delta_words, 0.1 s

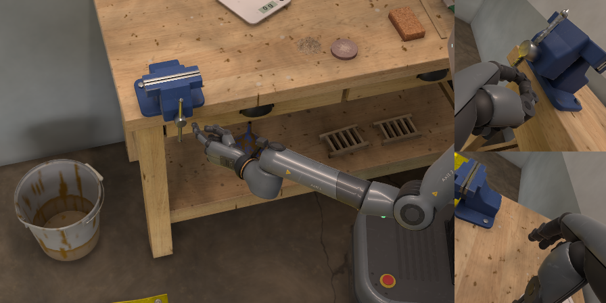R 146 1245 1498, 0 100 0, -100 0 7, 96, tips 17 -13 122, 29 106 124, 6 107 125, -18 107 121. L 5 1498 1236, -4 21 98, 100 -6 5, 0, tips 35 -77 95, 30 -110 121, 6 -40 65, -13 -37 60. Camera 1499, 1 79 61, 100 -2 0

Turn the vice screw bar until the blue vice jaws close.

R right 0 L left 22 down 14 near 7 tipaway 0t500500500i500500500m500500501r500500500
